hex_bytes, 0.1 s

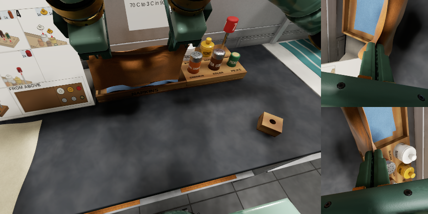R 29 196 325, -10 90 43, -18 -44 88, 2. L -122 193 289, -9 89 44, 18 45 -87, 2. Base. Head -12 54. Camera 385, 0 81 58, 100 0 0

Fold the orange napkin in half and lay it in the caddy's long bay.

7F68A588378A802800FFF81175A87C86A7FD804FF5800800800800800
